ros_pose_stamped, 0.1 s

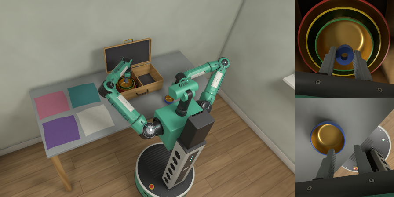R 330 -190 906, 1 1 -100, -70 -71 -1, 35. L 651 126 924, 1 0 -100, 97 -25 1, 32. Base. Camera -589 790 2293, 53 -40 -75, -50 -86 11
right_pose: {position: {x: 0.3297, y: -0.1902, z: 0.9060}, orientation: {x: -0.925, y: 0.379, z: -0.004, w: 0.006}}
right_gripper: {position: 0.0352}
left_pose: {position: {x: 0.6510, y: 0.1260, z: 0.9244}, orientation: {x: 0.791, y: 0.611, z: 0.002, w: 0.003}}
left_gripper: {position: 0.0319}
base: {forward: 0.0000, left: 0.0000, turn_left: 0.000}

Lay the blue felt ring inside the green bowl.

right_pose: {position: {x: 0.3297, y: -0.1903, z: 0.9059}, orientation: {x: -0.925, y: 0.379, z: -0.004, w: 0.006}}
left_pose: {position: {x: 0.6508, y: 0.1260, z: 0.9190}, orientation: {x: 0.791, y: 0.611, z: 0.002, w: 0.004}}
left_gripper: {position: 0.0300}
